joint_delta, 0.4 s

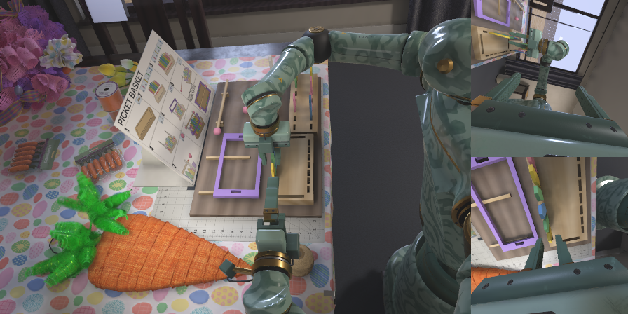R joints 100 26 -79 97 -137 124 -63, 529 -97 128, 0 0 -100, -100 0 0, 24. L joints 93 71 -76 110 -22 60 -11, 484 160 304, 0 -100 0, 1 0 100, 110. Torso joints 194. Base. Camera 390 654 1011, 20 -64 -74, -98 -11 -16

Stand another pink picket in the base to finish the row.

R531590517560523540451500 L499499499499500500499500 T501 B500500500
